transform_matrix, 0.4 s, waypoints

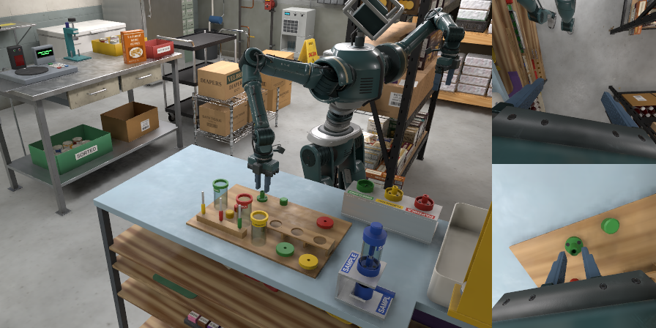R 82 -589 63, 0 1 -100, 98 17 0, 29. L 304 247 351, 0 0 -100, -1 100 0, 110. Base. Camera 1022 -1518 861, -66 59 -47, 66 75 1
right matrix: -0.175 0.985 0.002 0.082 0.985 0.175 0.006 -0.589 0.006 0.003 -1.000 0.063; gripper: 0.029
left matrix: -1.000 -0.010 0.003 0.304 -0.010 1.000 -0.001 0.247 -0.003 -0.001 -1.000 0.351; gripper: 0.110
base: 0.000 0.000 0.000

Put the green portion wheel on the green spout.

right matrix: -0.174 0.985 0.002 0.082 0.985 0.174 0.002 -0.589 0.002 0.002 -1.000 0.042
left matrix: -1.000 -0.010 0.003 0.304 -0.010 1.000 -0.001 0.246 -0.003 -0.001 -1.000 0.351
